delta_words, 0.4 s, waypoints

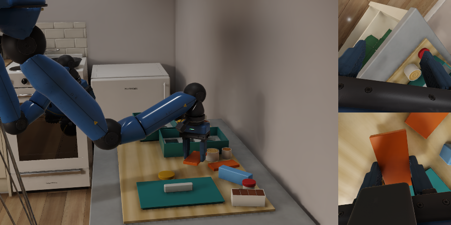R 86 562 1364, 1 100 0, 91 -1 -41, 49. L -379 509 1804, 23 93 27, 71 -36 60, 94. Base. Camera 627, 0 28 96, 100 1 0

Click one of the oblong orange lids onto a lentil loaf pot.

R right 54 up 18 near 69 cw 25 tipleft 1 close 10 L right 0 B500500500
